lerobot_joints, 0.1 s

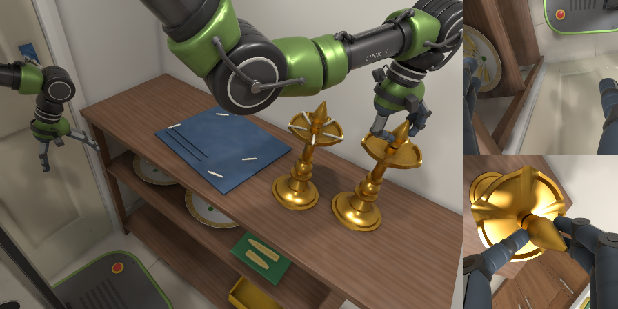R joints 23 34 69 2 -113 6, 660 -474 1105, 44 -24 -87, 76 -43 50, 25, tips 0 -21 145, 12 22 147, -12 21 147. L joints -10 -35 100 0 -95 0, 158 206 842, 17 -3 -98, -97 17 -17, 126, tips 0 75 145, 12 -74 147, -12 -74 147. Torso joints 839. Base. Camera 31 -569 1466, 55 51 -67, 72 -69 7
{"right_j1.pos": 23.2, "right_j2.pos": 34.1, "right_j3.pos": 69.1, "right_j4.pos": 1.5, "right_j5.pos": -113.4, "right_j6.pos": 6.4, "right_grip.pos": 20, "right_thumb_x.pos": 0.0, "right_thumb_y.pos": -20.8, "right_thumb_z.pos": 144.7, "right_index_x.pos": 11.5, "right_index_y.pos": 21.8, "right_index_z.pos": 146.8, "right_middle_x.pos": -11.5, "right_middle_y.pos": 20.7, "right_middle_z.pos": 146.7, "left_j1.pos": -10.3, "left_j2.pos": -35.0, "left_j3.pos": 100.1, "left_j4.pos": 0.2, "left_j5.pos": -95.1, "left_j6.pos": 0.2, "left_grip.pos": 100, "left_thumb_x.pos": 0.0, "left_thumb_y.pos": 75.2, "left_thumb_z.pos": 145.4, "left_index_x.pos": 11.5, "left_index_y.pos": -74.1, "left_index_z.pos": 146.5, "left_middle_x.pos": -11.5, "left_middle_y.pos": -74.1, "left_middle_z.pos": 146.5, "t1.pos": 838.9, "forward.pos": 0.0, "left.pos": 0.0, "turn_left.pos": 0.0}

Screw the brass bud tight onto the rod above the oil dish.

{"right_j1.pos": 22.7, "right_j2.pos": 35.0, "right_j3.pos": 67.3, "right_j4.pos": 13.7, "right_j5.pos": -106.8, "right_j6.pos": 44.9, "right_grip.pos": 8, "right_thumb_x.pos": 0.0, "right_thumb_y.pos": -10.4, "right_thumb_z.pos": 141.7, "right_index_x.pos": 11.5, "right_index_y.pos": 14.0, "right_index_z.pos": 143.8, "right_middle_x.pos": -11.5, "right_middle_y.pos": 9.4, "right_middle_z.pos": 142.8, "left_j1.pos": -10.5, "left_j2.pos": -34.9, "left_j3.pos": 100.2, "left_j4.pos": 0.3, "left_j5.pos": -95.3, "left_j6.pos": 0.4, "left_grip.pos": 100, "left_thumb_x.pos": 0.0, "left_thumb_y.pos": 75.2, "left_thumb_z.pos": 145.4, "left_index_x.pos": 11.5, "left_index_y.pos": -74.1, "left_index_z.pos": 146.5, "left_middle_x.pos": -11.5, "left_middle_y.pos": -74.1, "left_middle_z.pos": 146.5, "t1.pos": 838.6, "forward.pos": 0.1, "left.pos": -0.1, "turn_left.pos": 0.0}
